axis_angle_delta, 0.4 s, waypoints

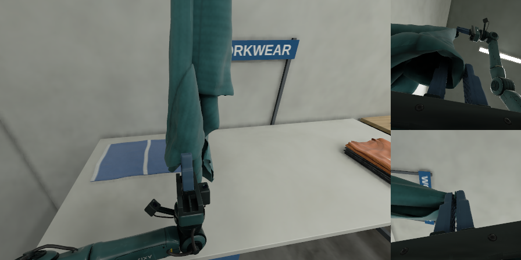R 461 -49 1760, 98 3 -18, 17 27 95, 4. L 382 -30 1243, 19 1 98, -98 0 19, 22. Base. Head -8 30. Camera 119 -12 1453, 86 -12 -50, -14 -99 0

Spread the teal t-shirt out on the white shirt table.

right position: 0.0 0.0 0.0; rotation: -0.03 -1.00 0.04 0.2; gripper: 0.4
left position: -0.2 0.0 0.4; gripper: 0.5
